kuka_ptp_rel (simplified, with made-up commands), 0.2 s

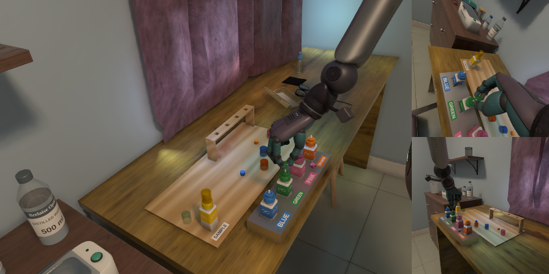R joints 49 49 43 133 -8 -12 -57, 401 45 140, 0 0 -100, 75 66 0, 6, tips 15 37 125, 24 58 125, 6 58 125, -10 43 56, -22 42 51. Torso joints 762. Base. Camera 157 647 635, 54 -65 -54, -81 -59 -9

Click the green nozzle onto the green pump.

PTP_REL {A1 0.92, A2 1.75, A3 0.17, A4 -1.07, A5 -2.51, A6 2.08, A7 -1.71}
GRIP(0.0)
SET_thumb({thumb_x 0.0, thumb_y 4.1, thumb_z -3.0})
SET_index({index_x -0.2, index_y -2.9, index_z -1.9})
SET_middle({middle_x -1.0, middle_y -3.0, middle_z -2.0})
